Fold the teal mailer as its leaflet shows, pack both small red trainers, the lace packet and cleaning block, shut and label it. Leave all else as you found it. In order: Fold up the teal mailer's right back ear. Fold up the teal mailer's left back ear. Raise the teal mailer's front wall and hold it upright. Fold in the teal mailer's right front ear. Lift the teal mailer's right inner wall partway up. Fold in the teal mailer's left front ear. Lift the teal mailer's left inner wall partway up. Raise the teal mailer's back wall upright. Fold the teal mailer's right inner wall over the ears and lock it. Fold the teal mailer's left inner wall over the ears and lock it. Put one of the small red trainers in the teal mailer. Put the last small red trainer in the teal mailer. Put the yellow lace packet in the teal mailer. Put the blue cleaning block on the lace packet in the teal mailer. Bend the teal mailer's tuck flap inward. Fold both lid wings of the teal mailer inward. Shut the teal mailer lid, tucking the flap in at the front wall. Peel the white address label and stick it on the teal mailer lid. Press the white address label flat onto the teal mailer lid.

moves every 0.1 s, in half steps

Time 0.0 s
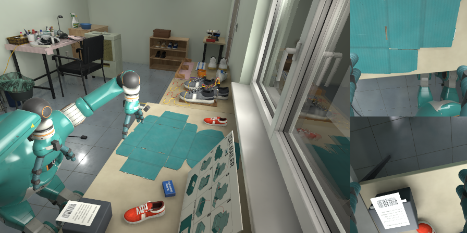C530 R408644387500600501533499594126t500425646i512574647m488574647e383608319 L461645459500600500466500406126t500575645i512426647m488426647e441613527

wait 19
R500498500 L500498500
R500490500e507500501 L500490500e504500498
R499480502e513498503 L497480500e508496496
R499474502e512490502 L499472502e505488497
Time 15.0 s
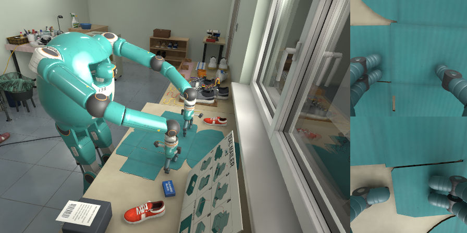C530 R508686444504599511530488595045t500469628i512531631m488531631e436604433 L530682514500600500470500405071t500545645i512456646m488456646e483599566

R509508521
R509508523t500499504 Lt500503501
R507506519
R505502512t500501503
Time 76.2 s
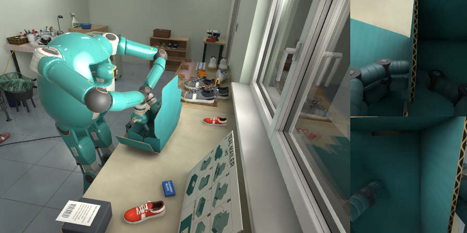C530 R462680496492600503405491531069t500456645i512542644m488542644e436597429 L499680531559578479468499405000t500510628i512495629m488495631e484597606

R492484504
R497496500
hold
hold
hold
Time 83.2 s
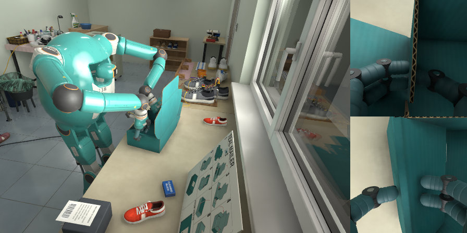C530 R470667476496595530535473590027t500479630i512523633m488523631e420587410 L500680531559578479468499405000t500510628i512495629m488495631e484597606

R484524500489498522500i500498498
R482528500487496528500i500498498m500498501 L502514504
R476534501486494532500m500496500 L502510501501502498500
R475536502486492535500i500498499m500494499
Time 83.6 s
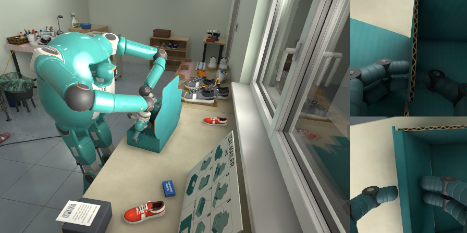C530 R465673478478595522536487593027t500479630i512521631m488525634e427589416 L500680531559578479467499405000t500509628i512495629m488495631e484597606

R475534502486492535500m500494498
R475532505486492532500m500494498
R476528503488490529500m500495497
R485518503493494518500m500495497
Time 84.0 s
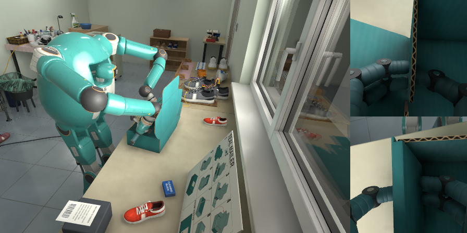C530 R459679479455588511530504595024t500479630i512520630m488521632e435595427 L500680531559578479467499406000t500509628i512495630m488495631e484597606

R496508499496498507500 L500512500501500498500
hold
Rm500498499
hold
Rt500505500i500495500m500499500
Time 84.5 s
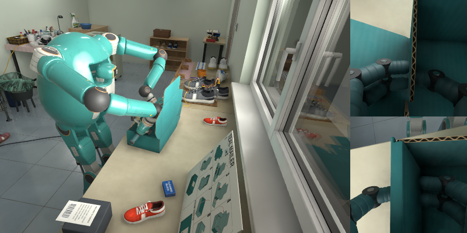C530 R459679479452587509529506595023t500479630i512520630m488519630e436596428 L500680531559578479467499406000t500509628i512494630m488495631e484597606

Rm500500501
hold
Rt500503500i500501500
Rt500503500i500501500
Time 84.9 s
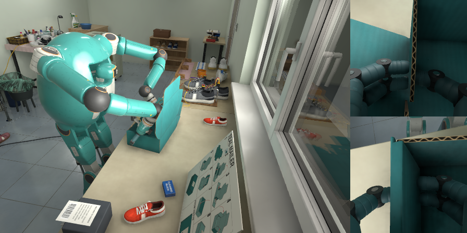C530 R459679479452587509529506595017t500484630i512517631m488519631e436596428 L500680531559578479467499406000t500509628i512494630m488495631e484597606

Rt500503500
Rt500503500
Rt500501498i500497498m500496498
Rt500507494i500491496m500491495
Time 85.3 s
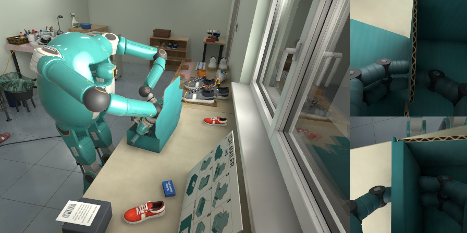C530 R459679478452587509529506595015t500486629i512517630m488519631e436596428 L500680531559578479467499406000t500509628i512494630m488495631e484597606

Rt500512491i500487494m500486493
R500502500507504498500t500513491i500488494m500487494
R500500500519512493500t500512493i500489495m500490496
R500500500529516491500t500512494
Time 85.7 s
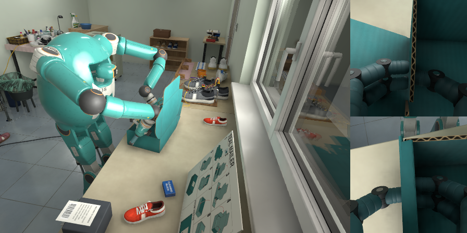C530 R458680478455587519535497594005t500490627i512512629m488512628e433597425 L500680531559578479467499405000t500509628i512494630m488495631e484597606

R501500498533518489500i500490496
R501500498526514491500t500513493i500488494m500490496
Ri500487493m500489495
Ri500486491m500487493
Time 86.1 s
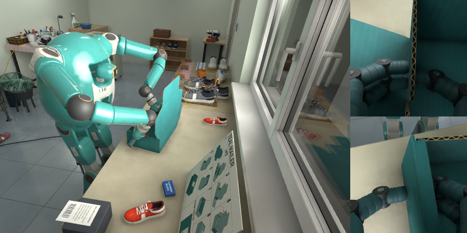C530 R459680478462586535541482589005t500491627i512513631m488513630e425599417 L500680531559578479467499405000t500509628i512494630m488495631e484597606

hold
hold
R503500503489496504500e520488517
R503500503478490507500
R505500504474488509500
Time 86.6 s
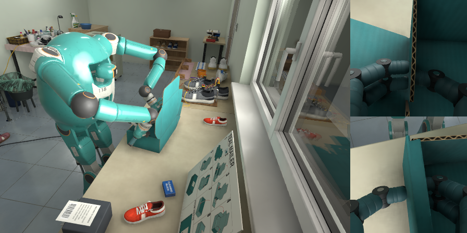C530 R459680478458587526538490592005t500490628i512512630m488512630e429597421 L500680531559578479467499405000t500509628i512494630m488495631e484597606

R503502503477488509500
R503508503485492506500
R502516501
R503524500
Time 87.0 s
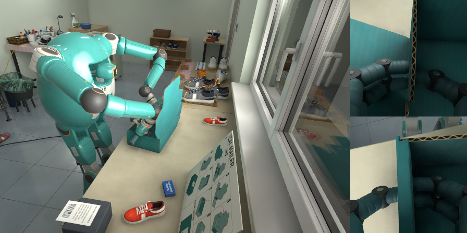C530 R459680478454588514533503595004t500490628i512511629m488511629e434596426 L500680531559578479467499405000t500509628i512494630m488495631e484597606

R503528500t500511494i500491495m500492496
R501528498t500504498i500497499m500497499
R501526498t500500501i500501501m500501501
Rt500499500i500503501m500503501
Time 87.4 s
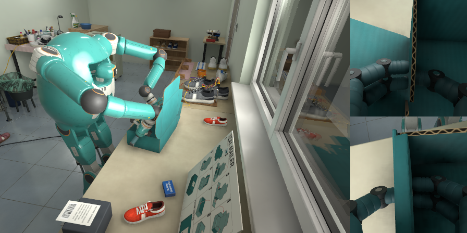C530 R459682478455588514533502594005t500488628i512510628m488511628e434597427 L500680531559578479467499405000t500509628i512494630m488495631e484597606

Rt500498500i500504501m500504501
Rt500499500
Ri500501500m500501500 L502510501
hold
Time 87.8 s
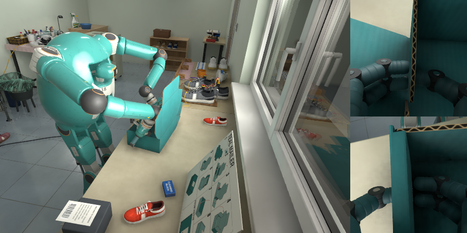C530 R460682479457589513533502594011t500486628i512514629m488514629e434597426 L500680531559578479467499405000t500509628i512494630m488495631e484597606

hold
R496524499
R496534499
R494534498
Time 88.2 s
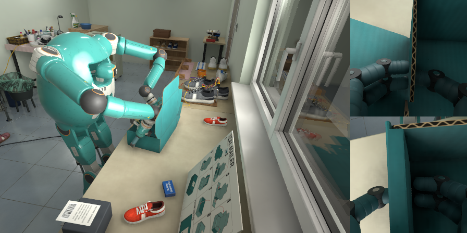C530 R460683479458590513533501594012t500485628i512514629m488514629e433597426 L500680531559578479467499405000t500509628i512494630m488495631e484597606

hold
R503502500502500501500t500502499i500499500m500499500 L503502500500500500500
hold
Rt500503499
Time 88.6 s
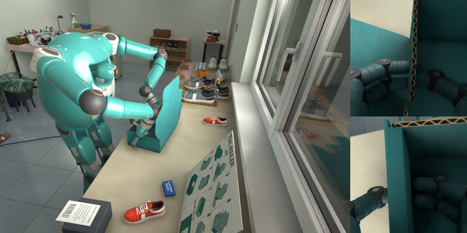C530 R461683479461591514533500594011t500485629i512513629m488513629e433597425 L500680531559578479468499405000t500509628i512494630m488495631e484597606

hold
L501504498i500514491
Rt500495500i500507500m500507500 L500504500
R498502499t500484500i500516501m500516501 L499502502
